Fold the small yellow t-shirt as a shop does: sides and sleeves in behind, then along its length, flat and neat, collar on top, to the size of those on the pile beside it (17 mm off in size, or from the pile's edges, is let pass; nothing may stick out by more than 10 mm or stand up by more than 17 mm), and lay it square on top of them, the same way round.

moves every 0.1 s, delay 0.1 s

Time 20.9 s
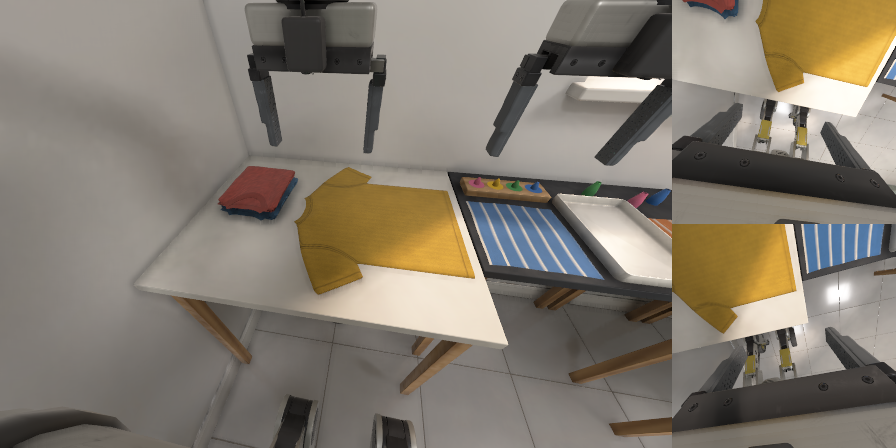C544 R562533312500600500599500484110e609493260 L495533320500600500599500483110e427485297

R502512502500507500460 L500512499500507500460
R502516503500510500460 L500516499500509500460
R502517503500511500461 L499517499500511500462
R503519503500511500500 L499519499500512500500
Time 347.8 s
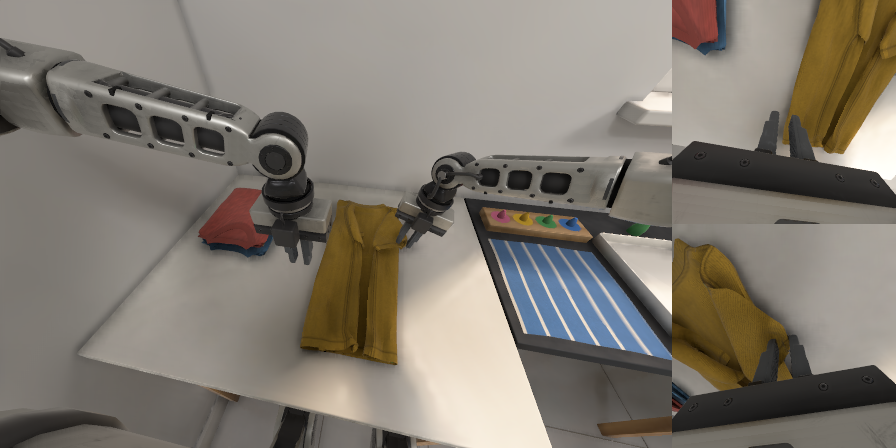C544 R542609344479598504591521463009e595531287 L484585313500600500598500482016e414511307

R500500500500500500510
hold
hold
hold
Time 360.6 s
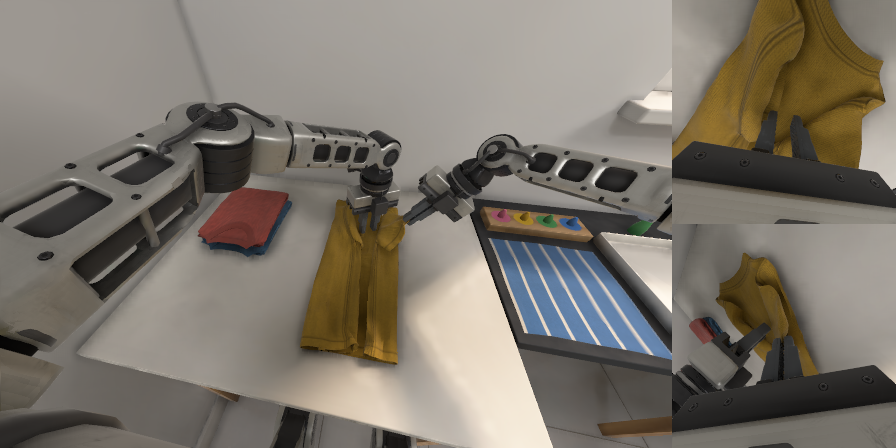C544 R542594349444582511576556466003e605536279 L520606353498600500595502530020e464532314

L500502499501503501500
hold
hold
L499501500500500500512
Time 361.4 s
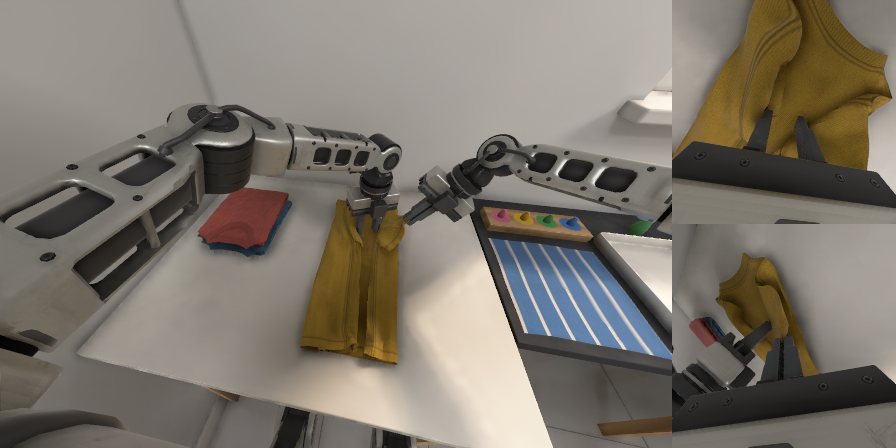C544 R542594349444582511576556466003e605536279 L519607352497600501596503527032e463532315

L496501499
L496500499
L496500499
L495500499
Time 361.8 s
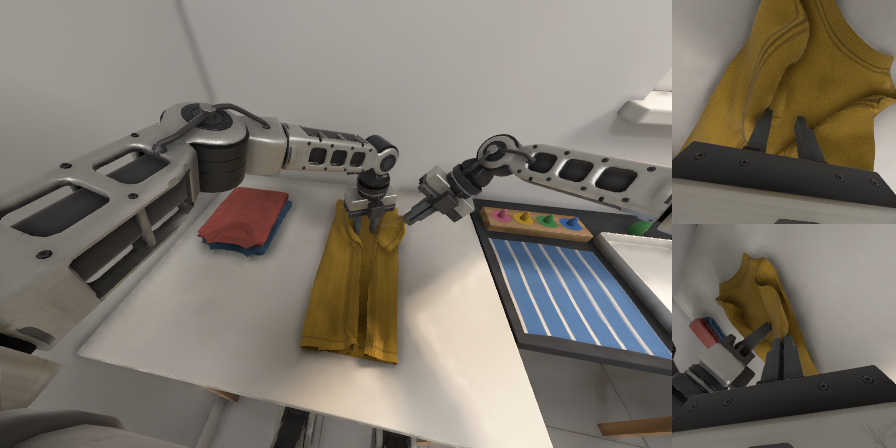C544 R542594349444582511576556466003e605536279 L518608352497600501596503527032e461531315

L496501499
L497501499
L498502499500500501500
L498502500
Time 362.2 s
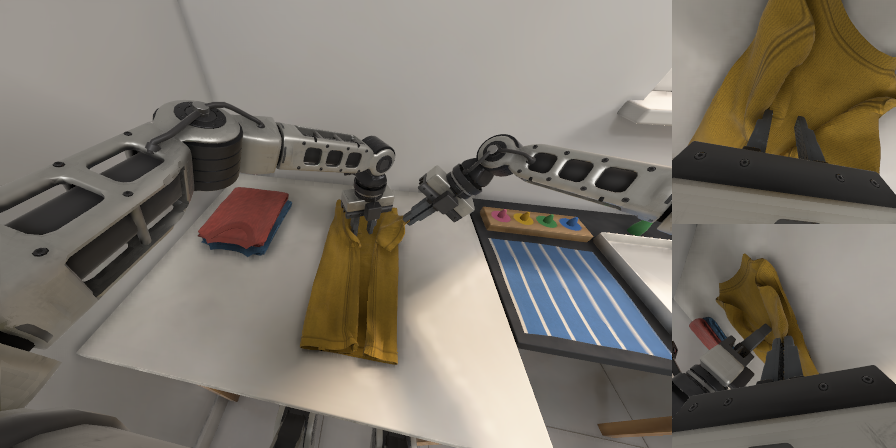C544 R542594349444582511576556466003e605536279 L516608352496600501596503527032e460531315

L498503500
hold
hold
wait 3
L498501499500500501490
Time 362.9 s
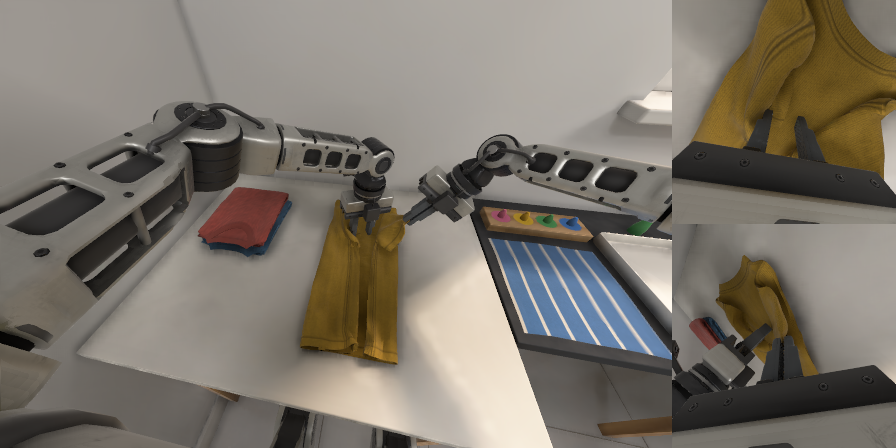C544 R542594349444582511576556466003e605536280 L516609352496600501596504527032e459532315

L495501498500500502500
L496501499500500501491
hold
L500501500500500500503
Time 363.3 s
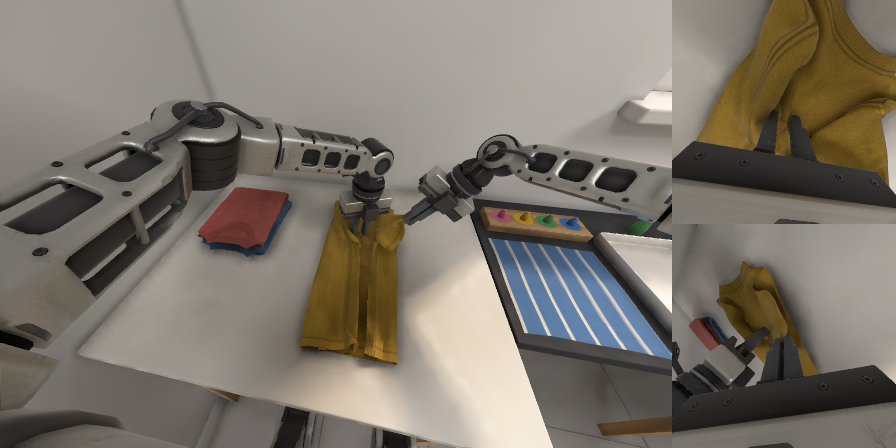C544 R542594349444582511576556466003e605536280 L515609351494600501596505527018e459531316

hold
hold
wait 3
L499500500499500496490
L498500500499500493500
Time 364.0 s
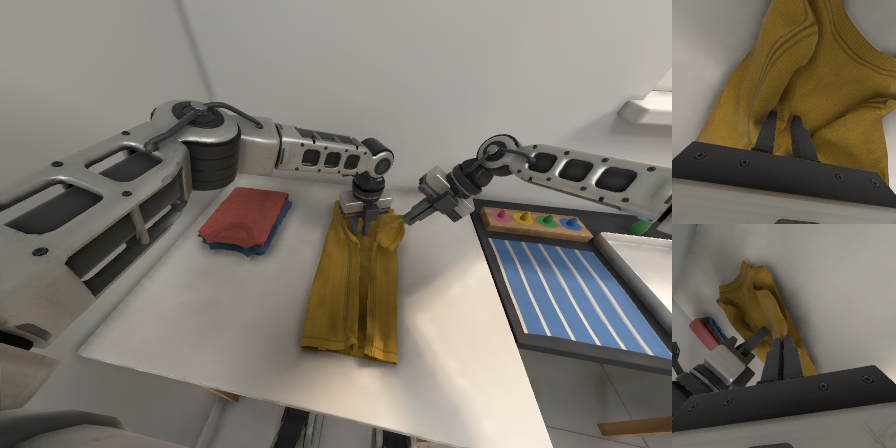C544 R542594349444582511576556466003e605536280 L514608351496600501596504527011e458531316

L497500499499501494500
L498501499
L499501500500500500500
hold
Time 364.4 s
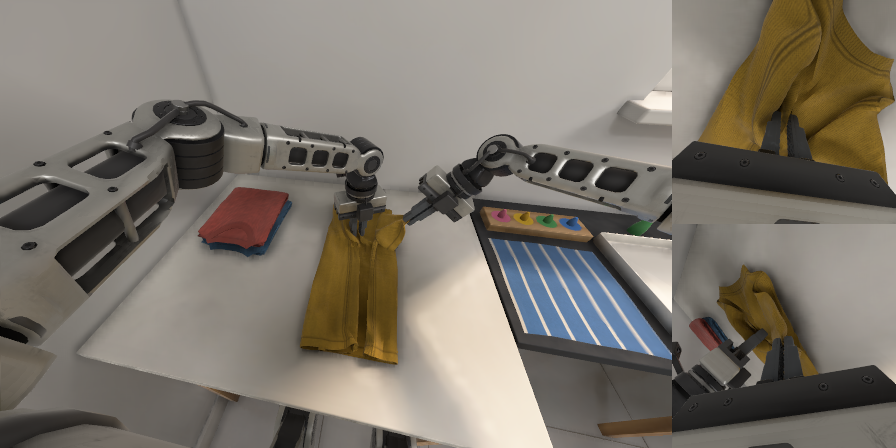C544 R542594349444582511576556466003e605536280 L514608351501600500596499527011e454531316

hold
hold
L499500500498500493500
L499499500497500486500
L499499500497500482500e468504501
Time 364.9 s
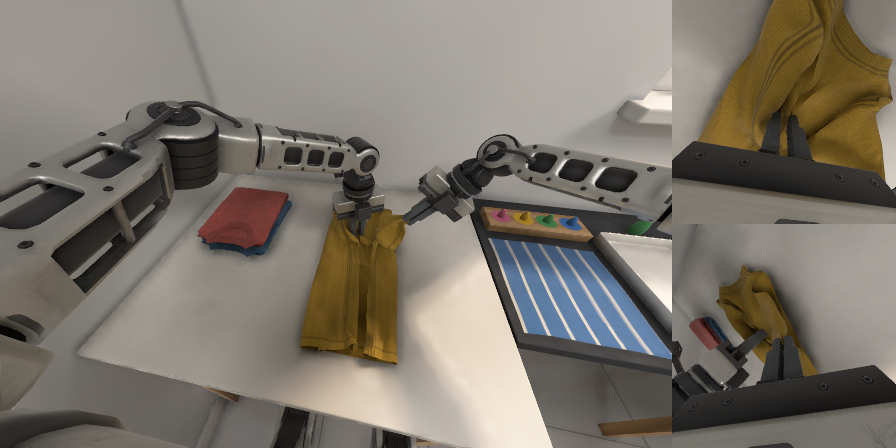C544 R542594349444582511576556466003e605536280 L513608351511599498596490527011e448532317

L500499500497500483500
L500499500498500489500
hold
hold
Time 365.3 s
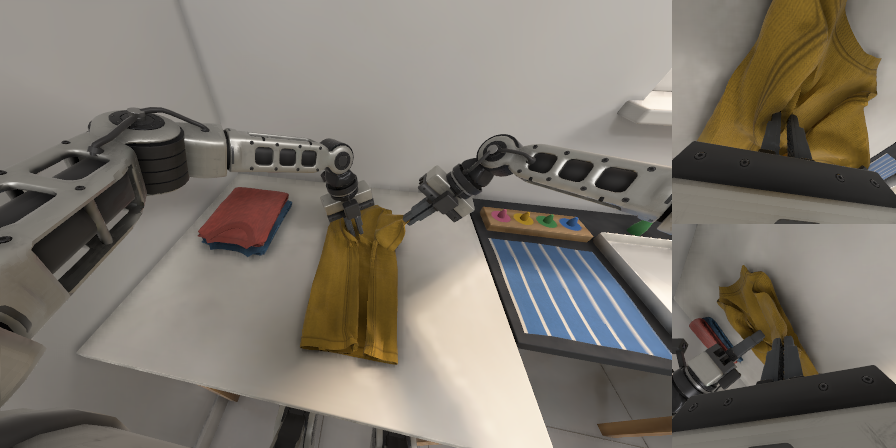C544 R542594349444582511576556466003e605536280 L513607351527596495593475527011e440534316

hold
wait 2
L500501500500500500495
L499501500500500500495
hold
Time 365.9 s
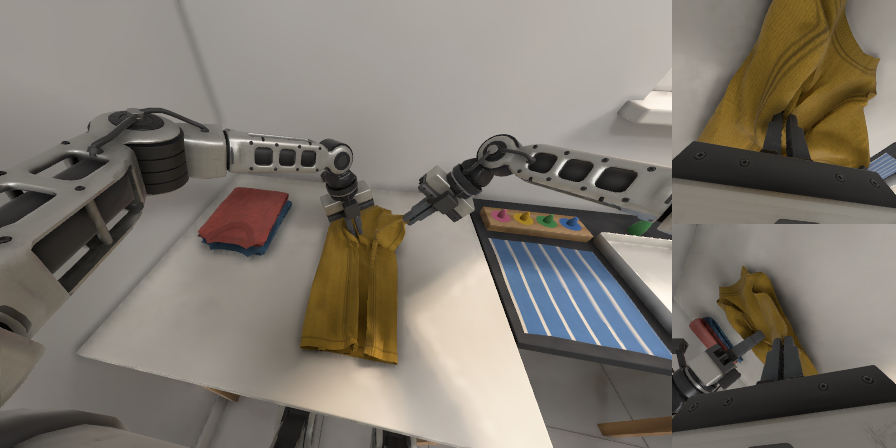C544 R542594349444582511576556466003e605536280 L513608351527596495593475527004e440534316

hold
hold
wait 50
L501499500500500501500
L503497500500500502500
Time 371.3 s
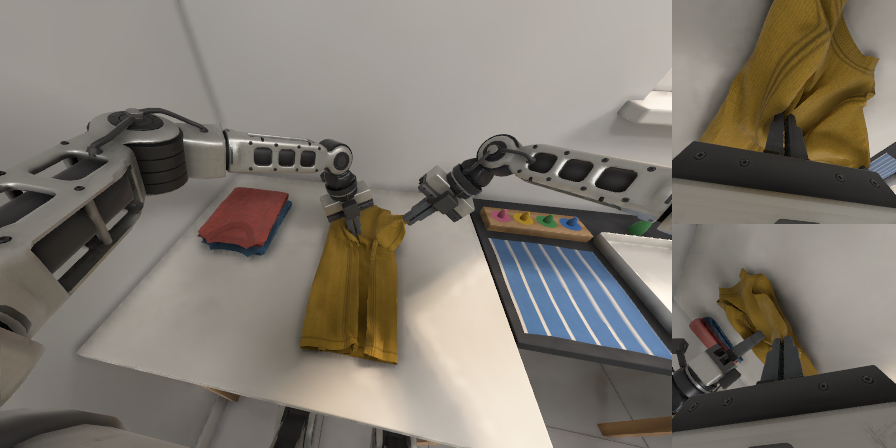C544 R542594349444582511576556466003e605536280 L513607351527596495593476527004e440534316

L505495501501500504500
L505494502501500504500
L505494502501500504500
L504495501500500503500
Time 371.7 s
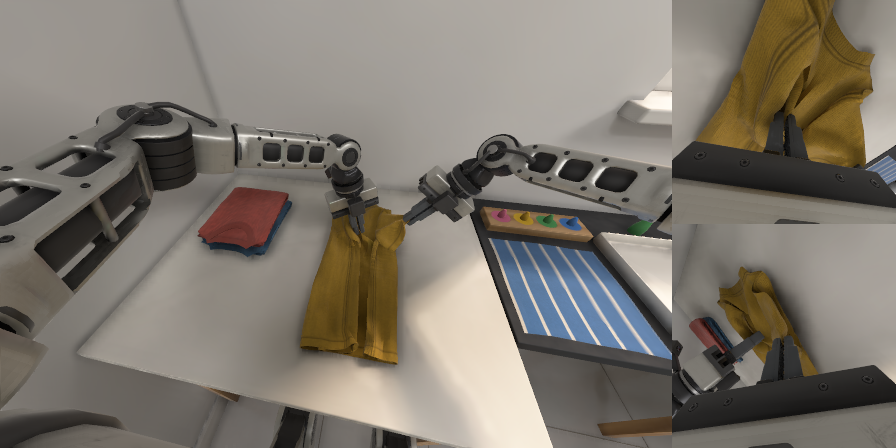C544 R542594349444582511576556466003e605536279 L515605351521598496594481527004e445532317

L502497500500500502500
hold
hold
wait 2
L498501500501500502500
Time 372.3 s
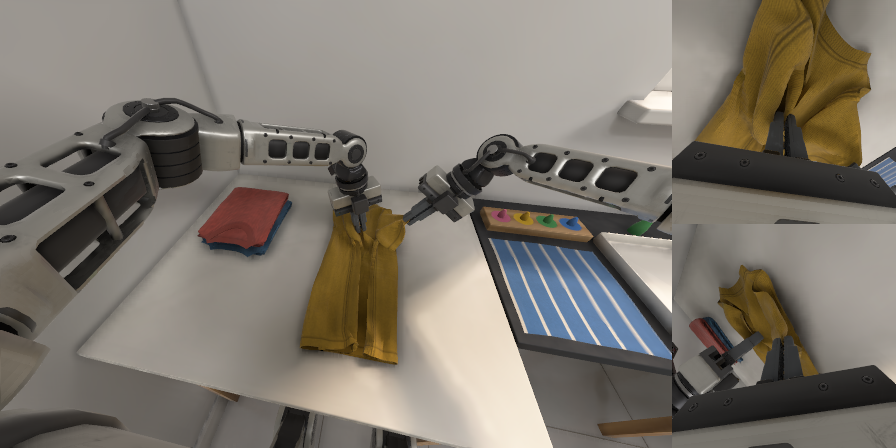C544 R542594349444582511576556466003e605536279 L516604351520598496595482527004e446531317

L496503499501500504500
L495504498501500506500
L495505499501500507500
L496505499501500508500
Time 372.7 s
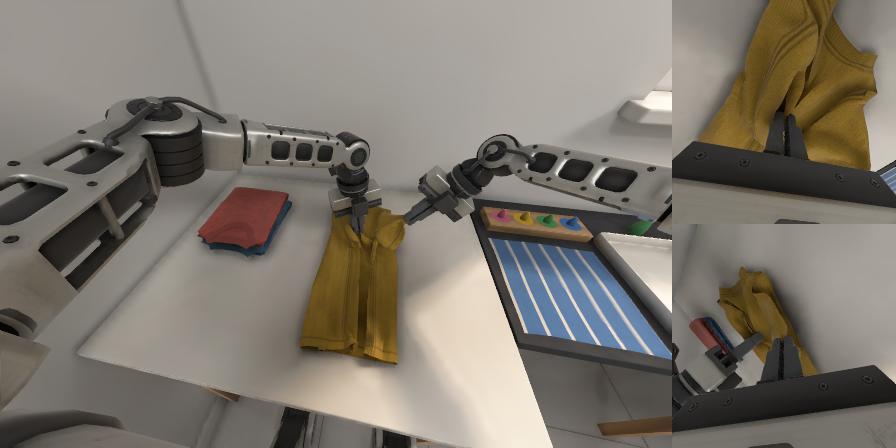C544 R542594349444582511576556466003e605536279 L514606351512599498596489527004e448531317

L497506499502500509500
L499505500502500511500
L500504500502500512500
L500503500502500508500
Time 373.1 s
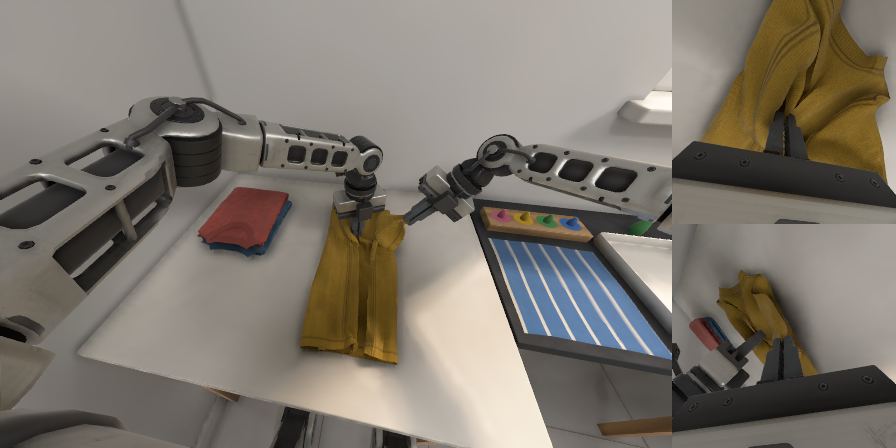C544 R542594349444582511576556466003e605536280 L513608351496600500596503527004e456531316

hold
hold
hold
L502502500500500500515
L505503501
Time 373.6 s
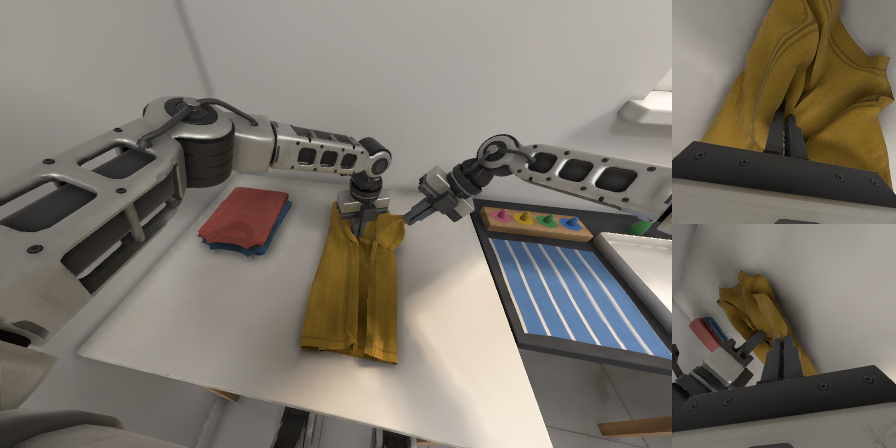C544 R542594349444582511576556466003e605536280 L513608351494600502596505527010e458531316

hold
hold
hold
hold
L504501501499500499516
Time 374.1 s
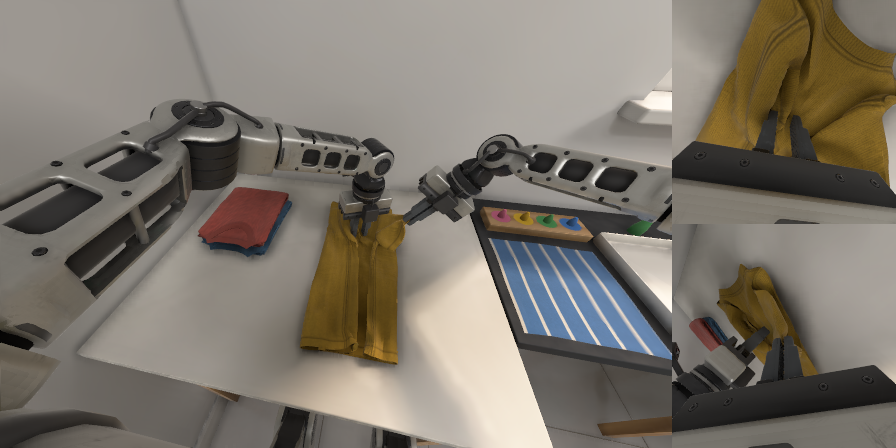C544 R542594349444582511576556466003e605536280 L514609351494600502596506527019e459531315

L506501502
L505501501500500500500
hold
hold
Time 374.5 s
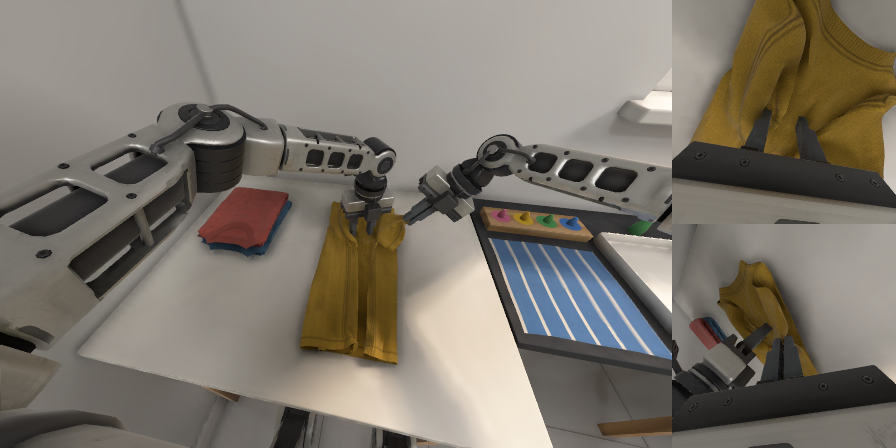C544 R542594349444582511576556466003e605536280 L516609351494600501596506527035e461532315

hold
hold
L500500500499500496500
L500500500499500493500
L500500500499500495500
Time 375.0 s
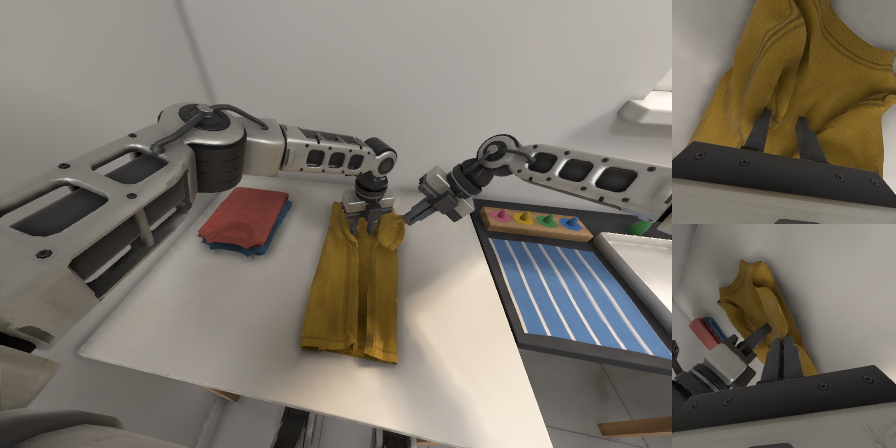C544 R542594349444582511576556466003e605536280 L516608352497600501596502527035e458532316

hold
hold
hold
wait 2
L496501499500500499490
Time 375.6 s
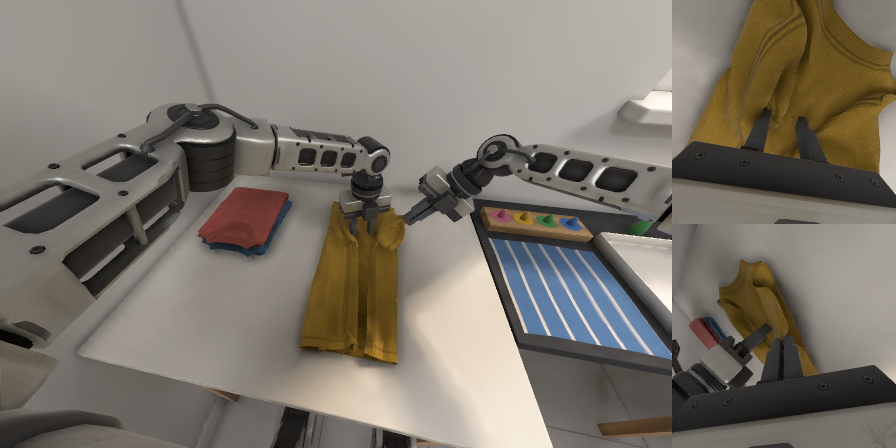C544 R542594349444582511576556466003e605536280 L516608351500600500596500527035e457532316

L493501498500500499490
L494500499500500500490
L498500500500500501490
L500500500500500500500
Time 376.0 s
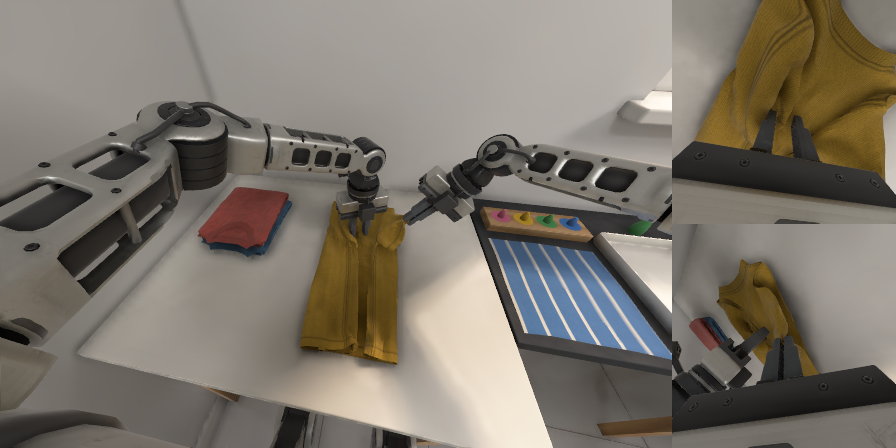C544 R542594349444582511576556466003e605536280 L514608351500600500596500527015e455532316

L500501500500500500503
hold
hold
hold
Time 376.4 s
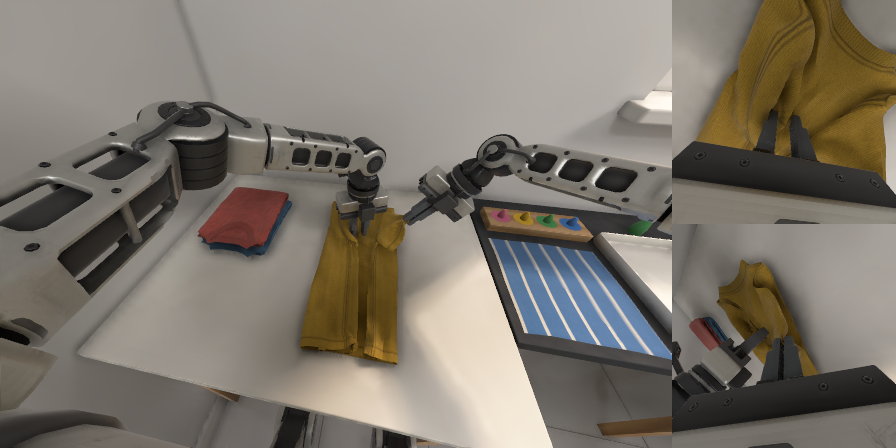C544 R542594349444582511576556466003e605536280 L514608351500600500596500527018e455532316

hold
L497500500500500500491
L495500499500500500491e496496501
L496501499500500500495e497496501
hold
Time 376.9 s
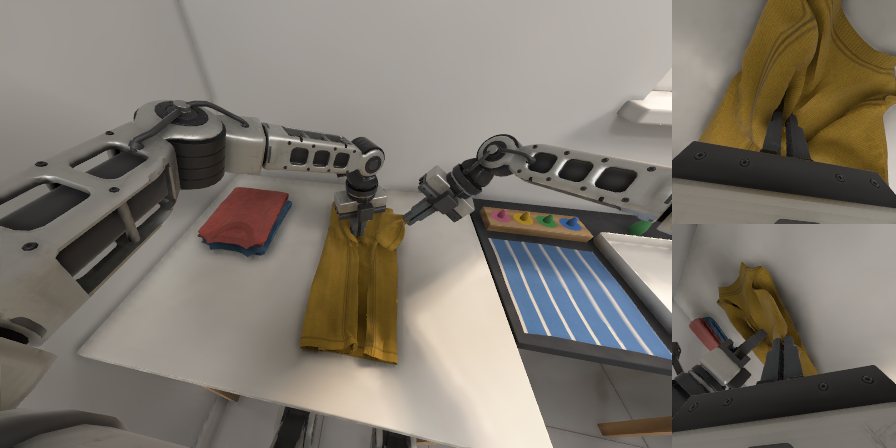C544 R542594349444582511576556466003e605536280 L513609351500600500596500527003e454531316

hold
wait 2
L501499501500500499500
L503497501
L504495501500500498500
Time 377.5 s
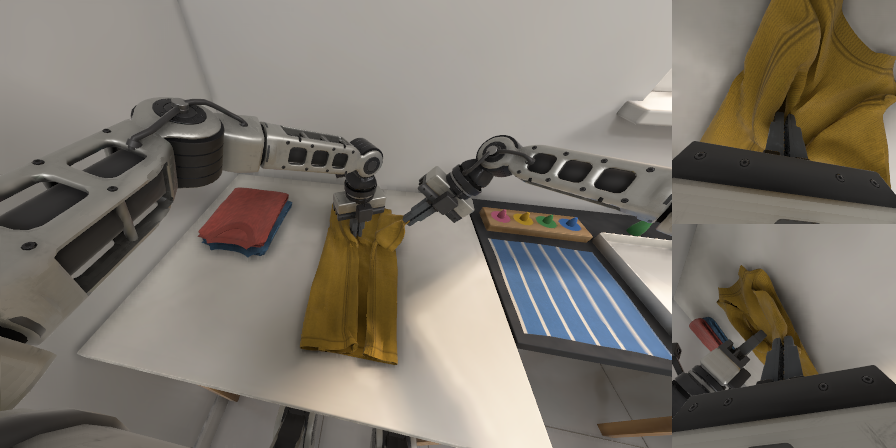C544 R542594349444582511576556466003e605536280 L513608351501600500596499527003e454531316

L505493501500500497500
L504494501499500497500
L503496501
L502498501
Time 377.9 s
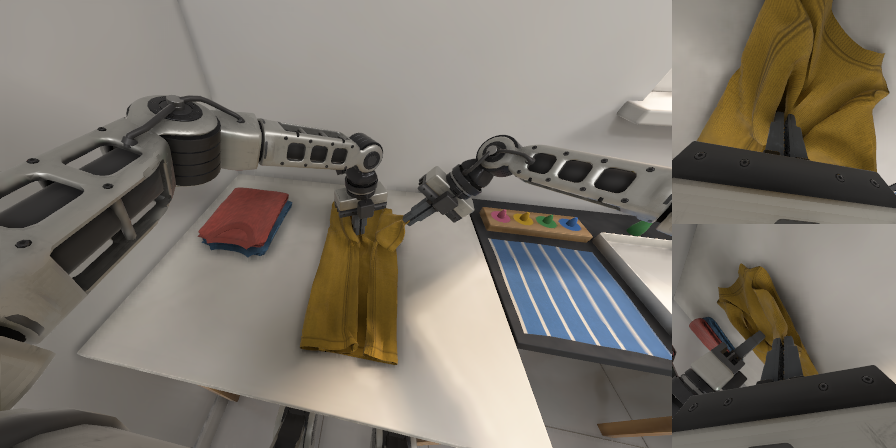C544 R542594349444582511576556466003e605536280 L515606351504600499596496527003e453530316

hold
hold
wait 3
L498501499
L496503499501500502500
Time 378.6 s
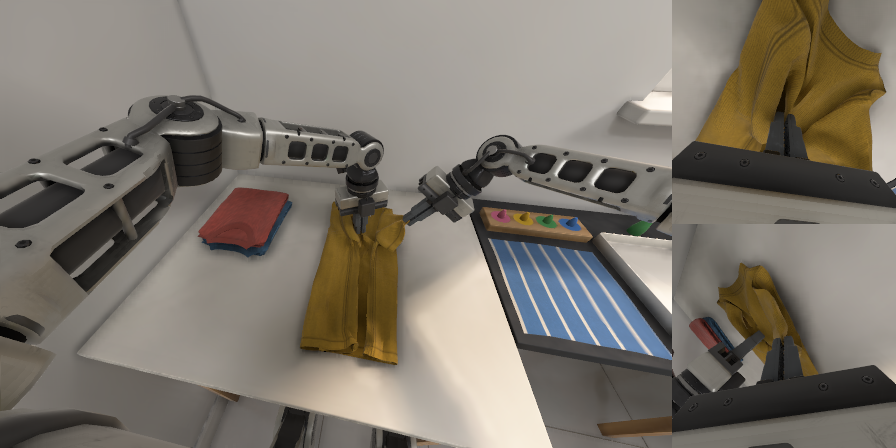C544 R542594349444582511576556466003e605536279 L515606351504600499596496526003e453530316

L495505499501500503500
L496506498501500504500
L496507498501500506500
L497506499501500507500
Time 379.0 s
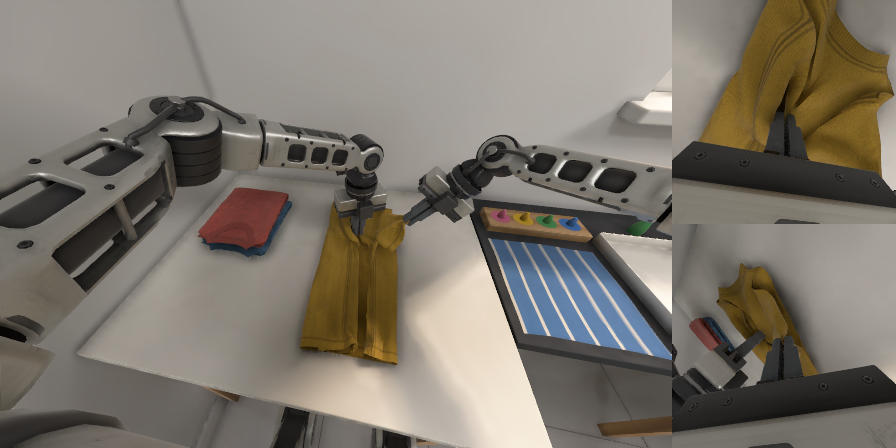C544 R542594349444582511576556466003e605536279 L513608351500600501596500526003e455531316

L499503500
L500501500500500502500
hold
hold
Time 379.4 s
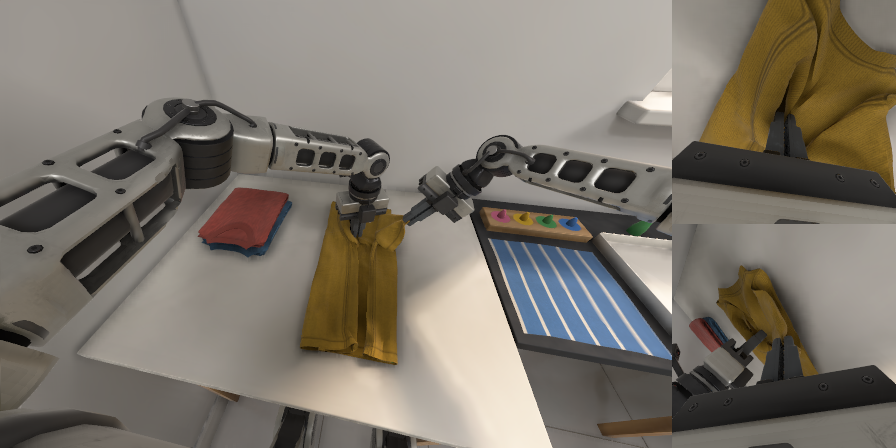C544 R542594349444582511576556466003e605536280 L513609351494600501596505526003e457531316

L503501501500500500517
L506501502
hold
L502501500
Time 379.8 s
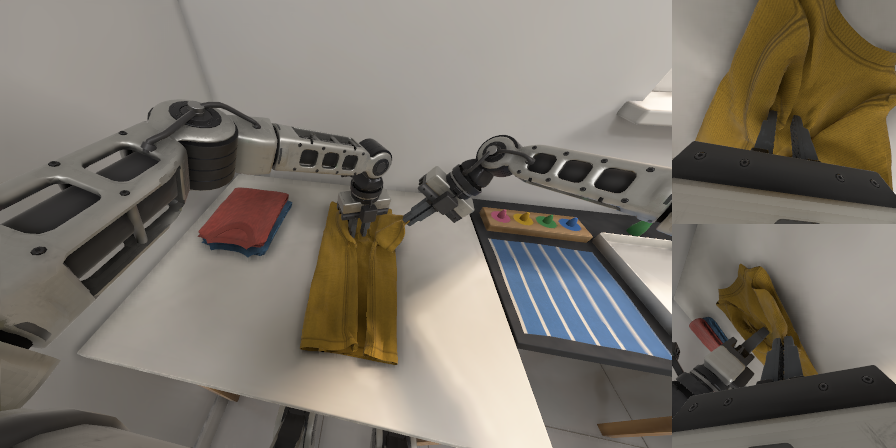C544 R542594349444582511576556466003e605536280 L514609351494600501596506526021e459532315

hold
hold
hold
L504501501500500500516
L506501502
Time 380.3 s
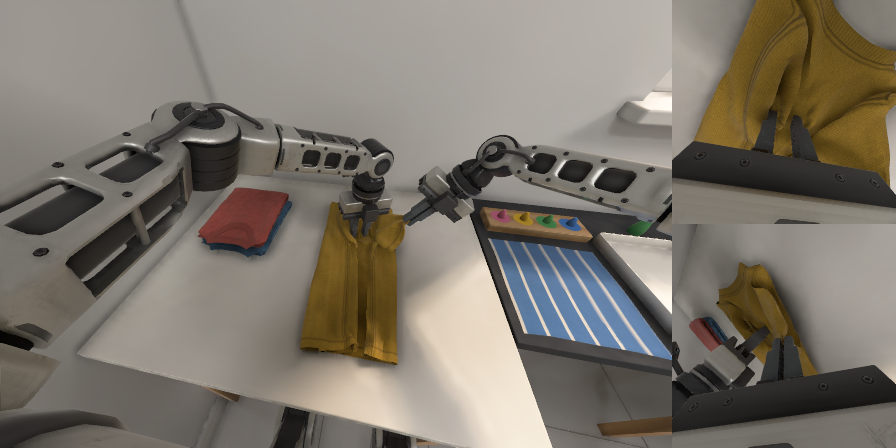C544 R542594349444582511576556466003e605536280 L515609351494600501596506526036e460532315

L505501501
hold
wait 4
L501499501500500499500
L502496501
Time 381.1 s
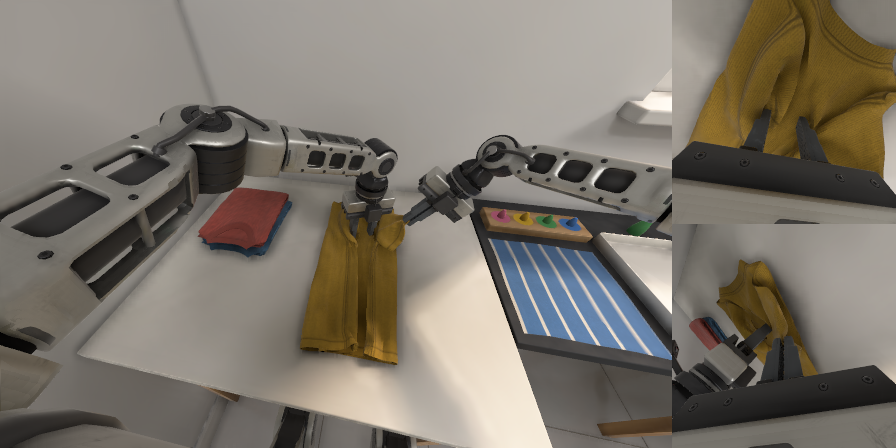C544 R542594349444582511576556466003e605536280 L516609351494600501596506526036e461532315

L502494501500500498500
L502493501
L502492501500502498500
L503491501499506498500
